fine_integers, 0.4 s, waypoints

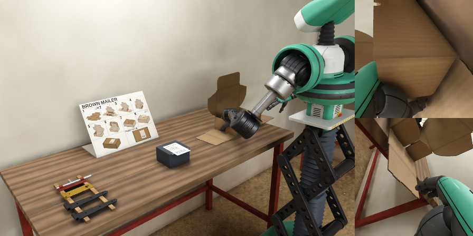R 483 -410 870, 47 21 -86, 18 93 33, 96, tips 15 -15 121, 21 109 122, 4 109 124, -13 110 120, -28 107 100. L 503 79 872, 68 5 -73, -11 99 -4, 0, tips 18 -34 125, 25 -46 124, 5 -49 123, -12 -51 120, -27 -49 109. Base. Camera -637 1364 1559, 72 -60 -34, -64 -76 -3
48313,-41021,86999,3593,26287,3880,9600,1527,-1528,12145,2078,10887,12215,414,10935,12368,-1302,10995,12005,-2833,10705,10048,50334,7898,87230,-1549,23856,83,0,1807,-3427,12460,2455,-4618,12431,462,-4878,12292,-1193,-5085,12040,-2710,-4878,10924,0,0,0

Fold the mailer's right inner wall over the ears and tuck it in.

48616,-40915,86216,3623,26222,4039,9600,1512,-1477,12173,2073,10892,12211,416,10924,12320,-1299,11013,12000,-2833,10906,9948,50450,8718,85313,-1466,23801,345,0,1754,-5848,11512,1999,-3709,11974,464,-4800,12248,-1195,-5092,12039,-2681,-4819,10900,7,-6,-3
